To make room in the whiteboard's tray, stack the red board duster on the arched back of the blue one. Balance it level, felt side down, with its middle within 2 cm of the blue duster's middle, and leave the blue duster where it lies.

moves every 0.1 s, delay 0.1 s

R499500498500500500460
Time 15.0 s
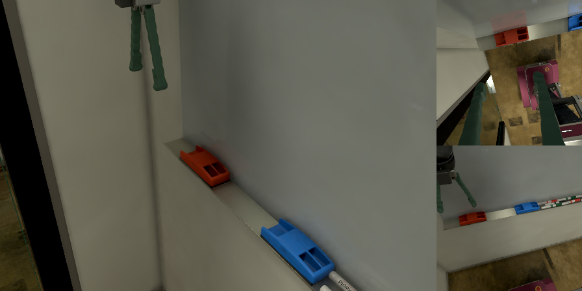C531 R466577442500600500553499416096e441478362

R500502500500496500460
R501507502500491499460
R503514505500483499463
R505520507500474499500
R508525509500469499500
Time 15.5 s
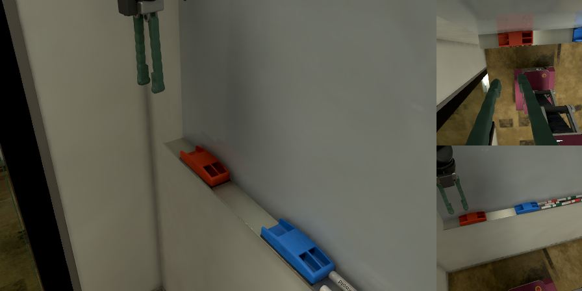C531 R467581444501600499569499427030e443480363

R508527509500467499500
R508528509501465499500
R508528508501465499500
R508528508500465499500
R507528508500465498500
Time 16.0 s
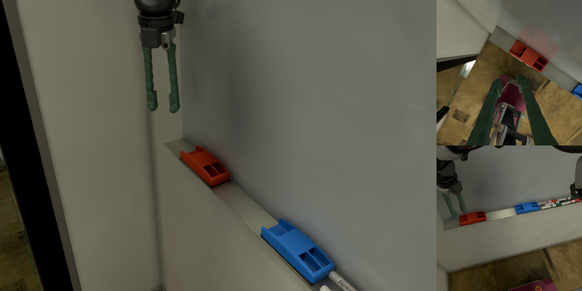C531 R472597449503600500599497484030e452491369

R507528508501466498500
R507528507501466499500e525539512
R507526505501469499500e524539511
R506523505501473499500e520536511
R503517504500482499500e514531510
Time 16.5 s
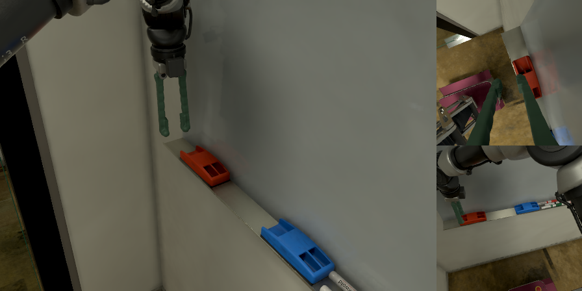C531 R477613453504600502589496545030e462503373

R501511501500492499500
R500506500
hold
hold
hold
hold
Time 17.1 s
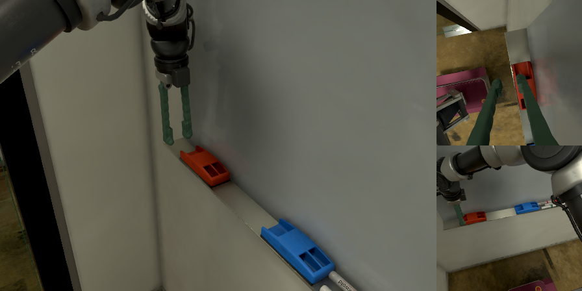C531 R478617454504600503583495555030e464508375

hold
R497498498
hold
hold
hold
R502506502
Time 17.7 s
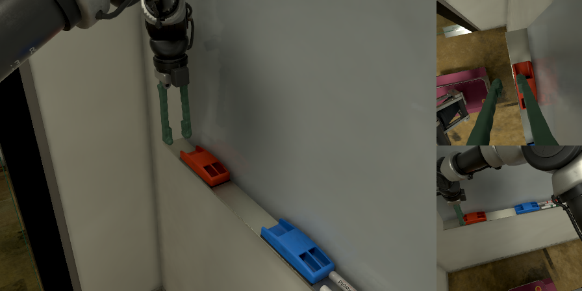C531 R478617454504600503584495555030e464508375

R506513504
R507519505500501500500
R506522504
R502520503
R499517501
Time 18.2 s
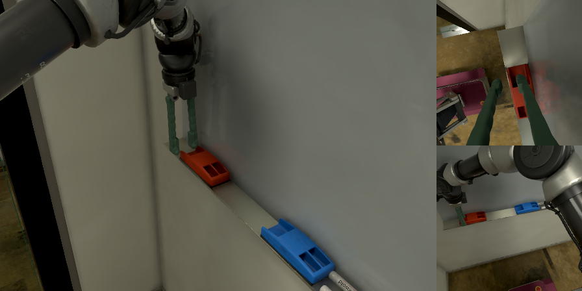C531 R481626456504600502584496554030e466515378

R499511500
R499506499
R499502499
hold
hold
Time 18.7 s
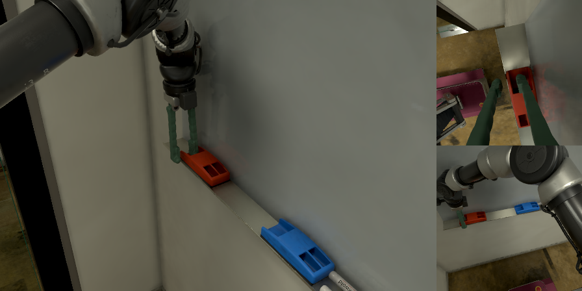C531 R481631457504600502584495554030e466518380

R499499499501500500470
hold
hold
hold
R498498499
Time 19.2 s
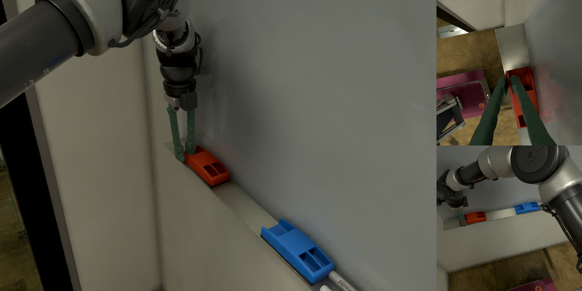C531 R482631457504600503584495554005e466518379

R498494499
R497489500
R497482499
R496478499
R497480498
R497484497
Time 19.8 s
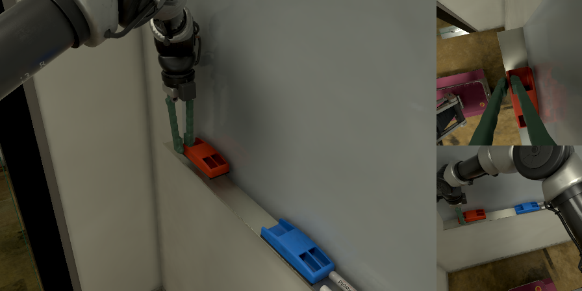C531 R481624457504600503584495554005e465514378

R498491498
hold
hold
R498499499
R499499498
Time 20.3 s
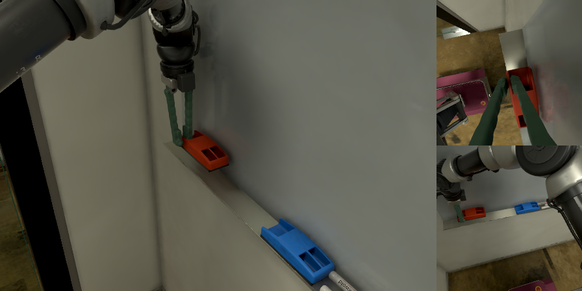C531 R481620457504600503584495554005e465512377

R502498492
R507497484
R514495474
R520496465e521504480
R523497461e523504476
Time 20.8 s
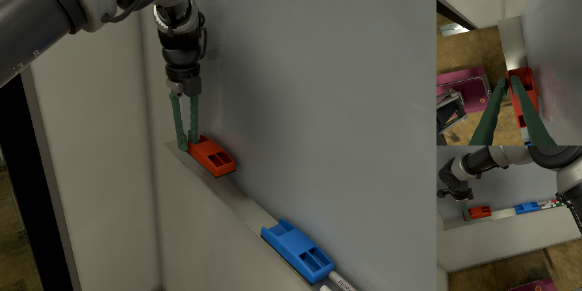C531 R485619448504600504584495554005e467508372

R524498459e522504476
R525497458e521504476
R525498458
R526499459
R526499459
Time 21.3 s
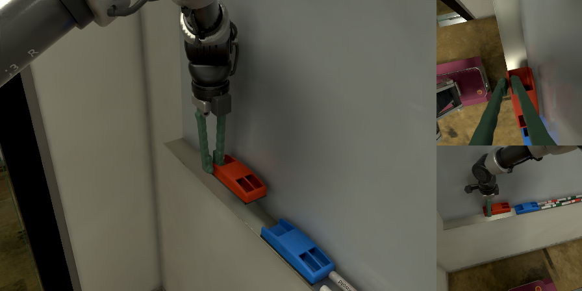C531 R499619426504600504584495554005e475501355

R526499459
R525500459
R526501459
R526501461499501499500
R523503465e518517481
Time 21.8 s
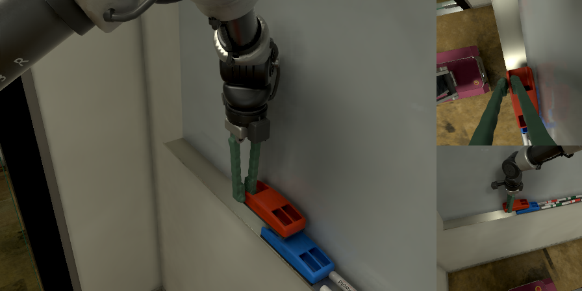C531 R514620404504600503584495554005e480498339

R519505471e518520485
R515505478e515519491
R509504486e513518498
R503503494e511517504
R500502498e509517507
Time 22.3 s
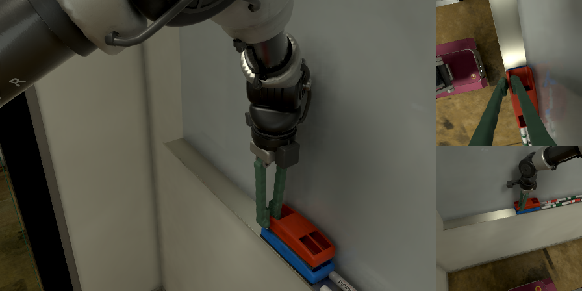C531 R522622391504600503584495553005e484500329

Re508516507
hold
hold
hold
R499499499501500500522
hold
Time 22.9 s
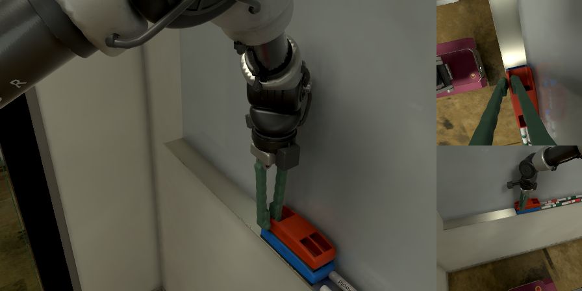C531 R523623391504600502584495553005e484500329

hold
hold
R499498500
R499490500
R498479499
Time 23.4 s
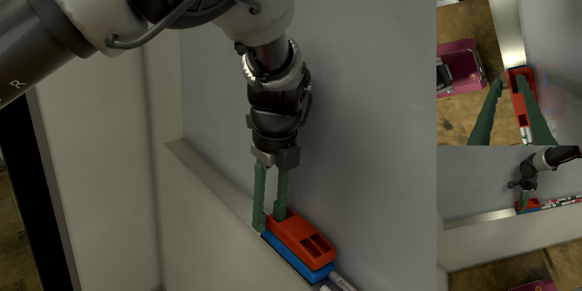C531 R523623391504600503584495553028e484500328

R494467497
R489460493
R481460488
R474466483500500500540
R472473481500500500540
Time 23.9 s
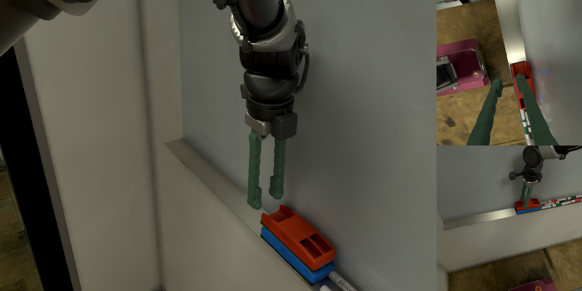C531 R518606389505600503584494553028e476489323

R473481482499500501540
R480489487499499501540
R487494492500499501528
R493497496
hold
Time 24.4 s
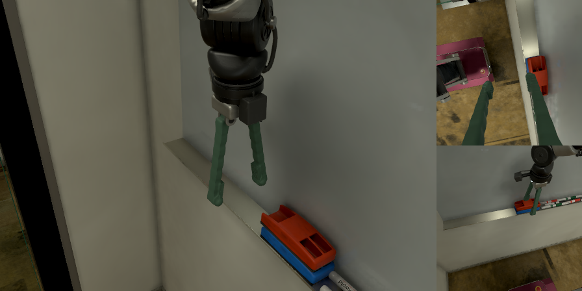C531 R507598381505600503584494554068e465478317

hold
hold
hold
hold
hold
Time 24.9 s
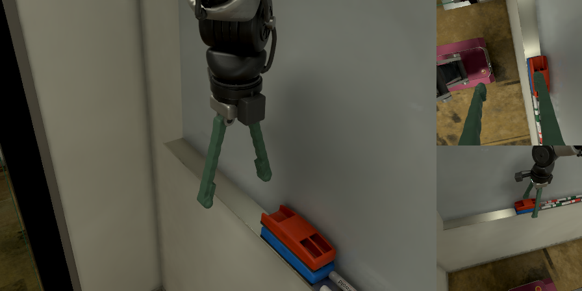C531 R506598381504600503584495554096e465478316

hold
hold
hold
hold
hold
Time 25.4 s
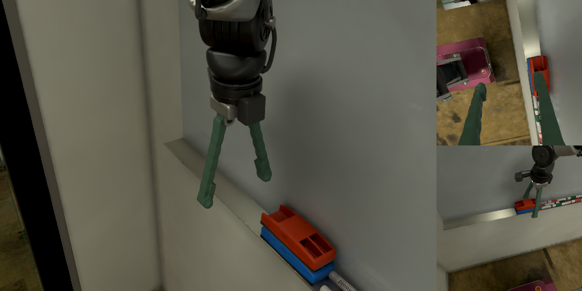C531 R506598381504600503584495554096e465478316

done
